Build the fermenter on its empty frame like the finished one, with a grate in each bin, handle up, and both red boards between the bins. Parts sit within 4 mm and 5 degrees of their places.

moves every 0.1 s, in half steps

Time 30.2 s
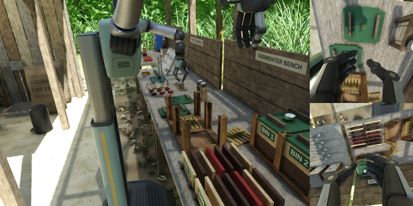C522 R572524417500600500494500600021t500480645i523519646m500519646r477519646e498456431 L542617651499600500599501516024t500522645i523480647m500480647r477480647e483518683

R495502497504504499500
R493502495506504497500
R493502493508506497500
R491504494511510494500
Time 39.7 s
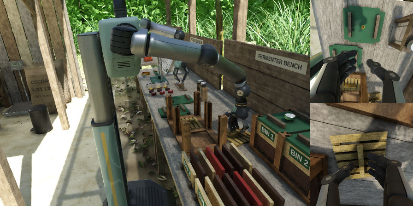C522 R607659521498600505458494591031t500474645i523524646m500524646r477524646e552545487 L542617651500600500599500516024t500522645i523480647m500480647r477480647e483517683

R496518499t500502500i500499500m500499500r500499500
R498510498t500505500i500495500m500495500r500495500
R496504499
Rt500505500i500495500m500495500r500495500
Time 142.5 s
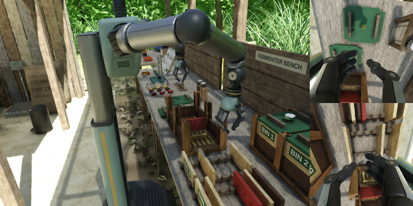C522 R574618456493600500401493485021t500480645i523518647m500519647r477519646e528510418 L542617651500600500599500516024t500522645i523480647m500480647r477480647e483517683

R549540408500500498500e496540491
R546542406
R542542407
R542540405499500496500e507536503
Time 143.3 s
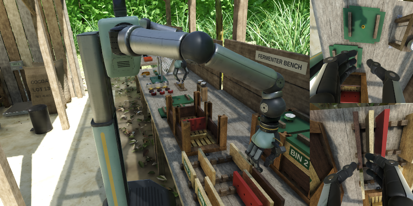C522 R592637417494600500401494485021t500480645i523518647m500519647r477519646e531525420 L542617651499600500599500516024t500522645i523480647m500480647r477480647e483517683

R509528470
R500516488
R500504498
R498500500
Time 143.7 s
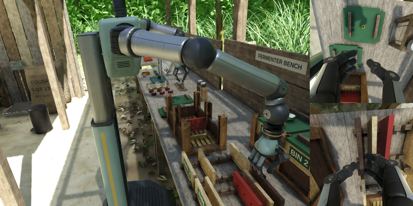C522 R593641414495600500401495485021t500480645i523518647m500519647r477519646e533530422 L542617651499600500599500516024t500522645i523480647m500480647r477480647e483517683

hold
hold
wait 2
R496496503
hold
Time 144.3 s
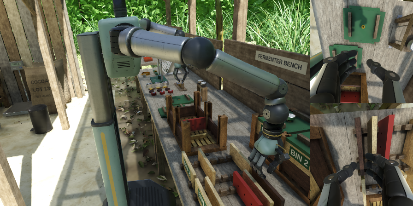C522 R593641414495600499401495485021t500480645i523518647m500519647r477519646e533530422 L542617651499600500599501516024t500522645i523480647m500480647r477480647e483517683

hold
hold
R498510500
R496522501502500500500
R496526501
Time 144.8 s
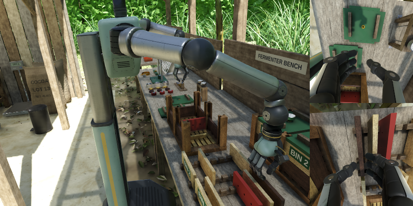C522 R593643415495600500401495485021t500480645i523518647m500519647r477519646e533531422 L542617651499600500599500516024t500522645i523480647m500480647r477480647e483517683

R498524498
R498522500
R496518501t500501500i500498500m500498500r500499500
R496510501t500504500i500495500m500495500r500496500
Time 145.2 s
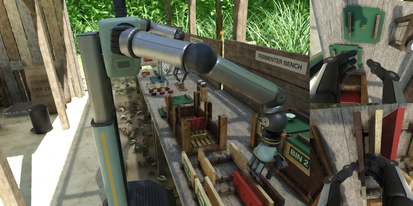C522 R592648415495600500401495485021t500480645i523518647m500518647r477519646e534535424 L542617651499600500599501516024t500522645i523480647m500480647r477480647e483517683

R498504500m500495500
Rt500504500i500495500m500495500r500496500
Rt500504500i500495500m500494500r500496500
Rt500504500i500495500m500494500r500496500
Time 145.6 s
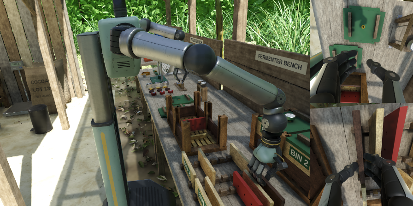C522 R592649415495600500401495485012t500484645i523513647m500513647r477514646e534535424 L542617651499600500599500516024t500522645i523480647m500480647r477480647e483517683

Rt500499500i500500499m500499499r500496500
Ri500501499m500500499r500496500
Rt500502499i500498499m500497499r500501500
Rt500514495i500492498m500491498r500495498
Rt500526488i500485495m500485495r500489495
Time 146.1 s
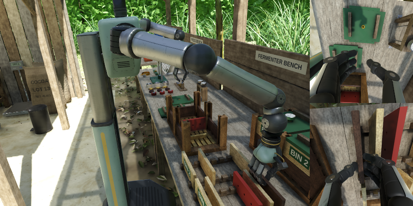C522 R592649415495600500401495485010t500483645i523512646m500511647r477512646e534535424 L542617651499600500599500516024t500522645i523480647m500480647r477480647e483517683

Rt500532482i500482493m500481492r500484493
Ri500482492
R498494500m500481491
R498478500
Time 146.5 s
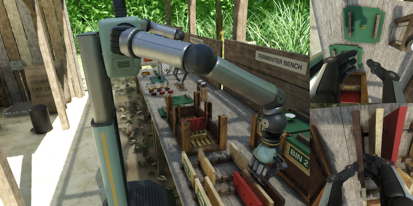C522 R592649415495600500401495485007t500486644i523511647m500511647r477511646e534535424 L542617651499600500599501516024t500522645i523480647m500480647r477480647e483517683

R498456498
R498428498
R498406500
R494396509
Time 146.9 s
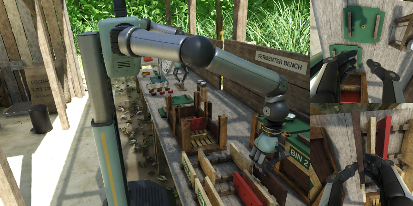C522 R592635414495600500401495485007t500486644i523511647m500511647r477511646e531527419 L542617651499600500599501516024t500522645i523480647m500480647r477480647e483517683

R489400520500504500500
R483424531500516500500
R479448542498530502500
R475466553498536502500
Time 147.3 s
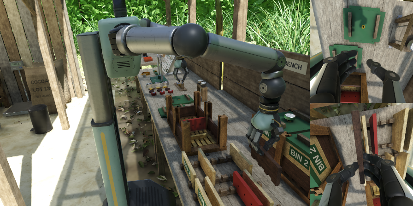C522 R589618421495600500400495497007t500486644i523511647m500511647r477511646e525519414 L542617651499600500599500516024t500522645i523480647m500480647r477480647e483517683

R474472559500538502500e493490495
R471474564500538502500e498480500
R469476564498538502500e500476502
R469476564498536502500t500529483e503482504
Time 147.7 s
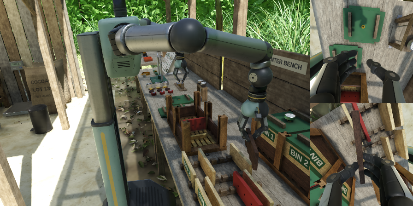C522 R584613435494600501403494525007t500486644i523511647m500511647r477511646e523515413 L542617651499600500599501516024t500522645i523480647m500480647r477480647e483517683

R469476564500536502500e505482507
R471474566500538502500e508482509
R471474564498538502500e508482509
R470474562498538502500e510478512
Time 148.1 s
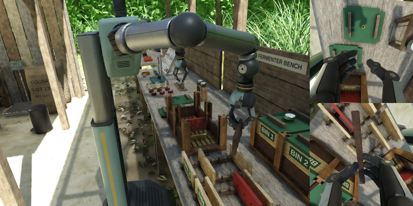C522 R578608449493600502414493551007t500486644i523511647m500511647r477511646e523511413 L542617651499600500599501516024t500522645i523480647m500480647r477480647e483517683

R471476564500538502500e510482512
R468474571500538500500e513478516
R465472575498538502500e518474521
R465472575498538502500e520480523
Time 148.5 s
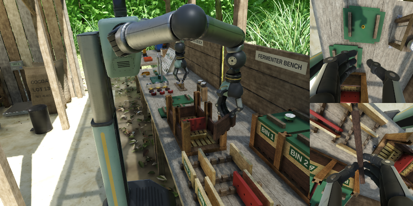C522 R572603462493600503429493570007t500486644i523511647m500511647r477511646e526506416 L542617651499600500599500516024t500522645i523480647m500480647r477480647e483517683

R466476573500538502500t500528484i500481491m500480490e520490523
R470478570500538502500e520486523
R471482564500538502500e522476531
R474488557498538502500e521476529
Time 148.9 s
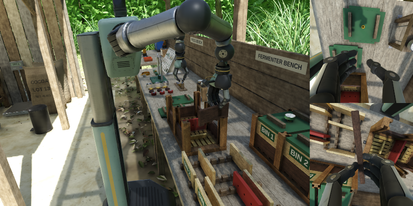C522 R565598480493600504455493589007t500486644i523511647m500511647r477511646e530502421 L542617651499600500599501516024t500522645i523480647m500480647r477480647e483517683

R475492551498538502500
R476496549498536502500
R479500542498530502500
R483508529498522500500
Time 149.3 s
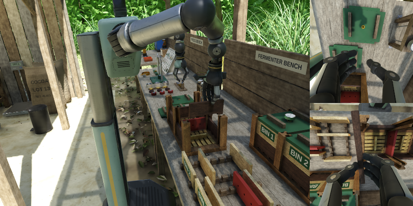C522 R561597491492600504480494598007t500486644i523511647m500511647r477511646e534501427 L542617651499600500599500516024t500522645i523480647m500480647r477480647e483517683

R491512516500512500500
R495508507
R498504500
R498500498
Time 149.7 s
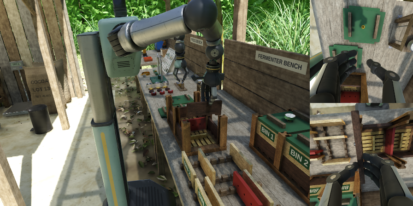C522 R560599494493600505485494599007t500486644i523511647m500511647r477511646e536502428 L542617651499600500599501516024t500522645i523480647m500480647r477480647e483517683

hold
hold
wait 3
R497500496500502500500
hold
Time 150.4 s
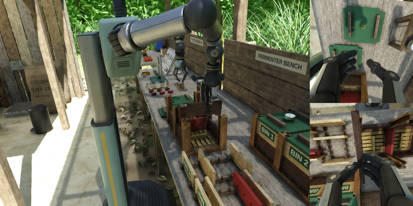C522 R560600494493600505486494599007t500486644i523511647m500511647r477511646e536502428 L542617651499600500599501516024t500522645i523480647m500480647r477480647e483517683

hold
hold
R500504500502500502500
R502512502502502502500
R502518500
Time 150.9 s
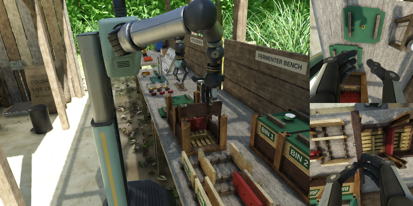C522 R560601494492600506486493599007t500486644i523511647m500511647r477511646e536503428 L542617651499600500599500516024t500522645i523480647m500480647r477480647e483517683

R500518500
R502522500
R506524501
R502524500501500496500
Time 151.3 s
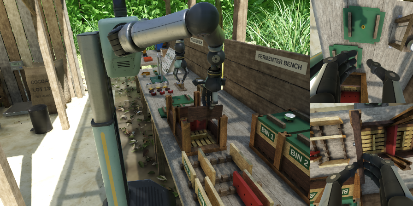C522 R561606494492599506487493599007t500486644i523511646m500511647r477511646e538506429 L542617651499600500599500516024t500522645i523480647m500480647r477480647e483517683

R495520497503500493500
R493510497
hold
R500500498500500498500t500528485m500479489
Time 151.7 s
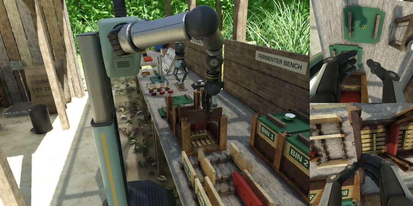C522 R561609494495600507487492599007t500486644i523510646m500511647r477511646e537508428 L542617651500600500599500516024t500522645i523480647m500480647r477480647e483517683

hold
hold
R494518499501500496500e502504502
R491540497501500492500
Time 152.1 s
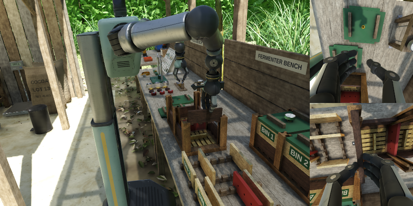C522 R560611494496600507487493599007t500485644i523510646m500511647r477511646e537508428 L542617651500600500599500516024t500522645i523480647m500480647r477480647e483517683

R493566497501500494500
R496588499
R496598499
R496598499e516554522
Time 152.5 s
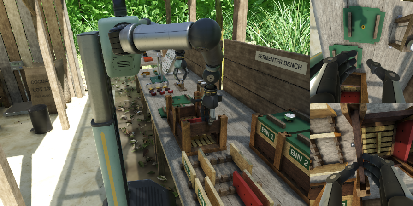C522 R560629494498600507487493599007t500485644i523510646m500511647r477511646e540519430 L542617651499600500599501516024t500522645i523480647m500480647r477480647e483517683

R496584499
R496560499
R496538499
R498524498
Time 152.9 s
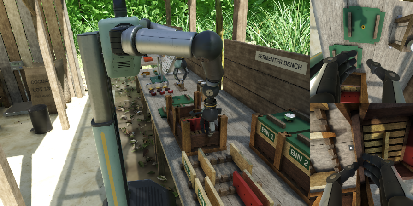C522 R559644494499600507487493599007t500485644i523510646m500511647r477511646e542527433 L542617651499600500599500516024t500522645i523480647m500480647r477480647e483517683

hold
R498502498
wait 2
R498500498t500515494i500490496m500489495r500492497
R498498498t500501500i500499500m500499500r500499500
Rt500499500i500501500m500501500r500501500
hold
Rt500500499i500501499m500501499r500501499
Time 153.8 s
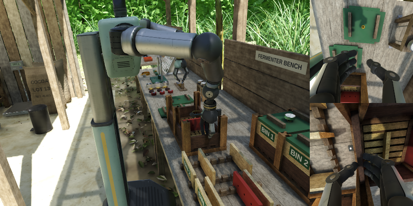C522 R559645494499600507487493599011t500483645i523512647m500512647r477513647e542528433 L542617651499600500599501516024t500522645i523480647m500480647r477480647e483517683

R498496498t500500499r500501500
R498480498t500496500i500505500m500505500r500505500
R500458498t500495500i500507500m500507500r500505500
R500432498i500506500m500506500e496456489
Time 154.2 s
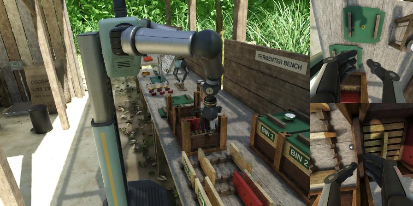C522 R560639494499600507487493599020t500480645i523517646m500517647r477517646e541526432 L542617651499600500599501516024t500522645i523480647m500480647r477480647e483517683

R498412498t500498500i500503500m500503500
R498400498t500501500
R497398494t500501500
R495418483500494502500
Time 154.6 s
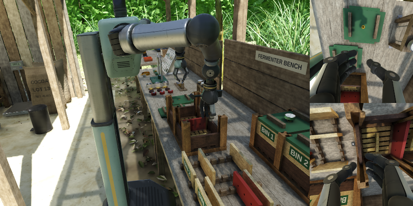C522 R559618493499600507486493599022t500479645i523519646m500519647r477518646e537514427 L542617651499600500599501516024t500522645i523480647m500480647r477480647e483517683

R494442468500488502500e475464476
R492468457500478500500
R489486447500468500500
R487498439500464500500
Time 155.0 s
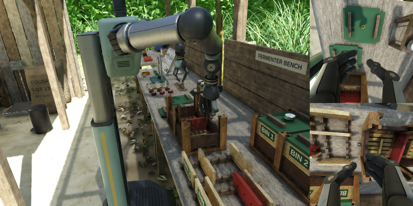C522 R557612484498600507468492594022t500479645i523519646m500519647r477518646e531509420 L542617651499600500599501516024t500522645i523480647m500480647r477480647e483517683

R489502437500464500500
R487506435500464500500
R486510431500462500500
R485514429500462500500
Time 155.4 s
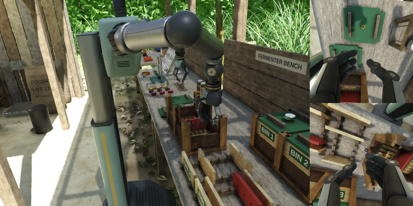C522 R555614469496600507443492582022t500479645i523519646m500519647r477518646e521511411 L542617651499600500599500516024t500522645i523480647m500480647r477480647e483517683

R485516429500464498500
R487520425498464498500
R486522423498462500500
R484526424500462500500
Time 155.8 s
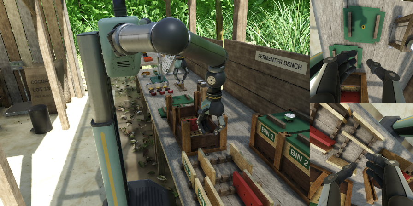C522 R552618453495600505423493563022t500479645i523519646m500519647r477518646e511514404 L542617651500600500599500516024t500522645i523480647m500480647r477480647e483517683

R485528426500464498500e453528474
R483528428500464498500e456530479
R485528429500462500500e465520484
R486528431498462500500e469518485
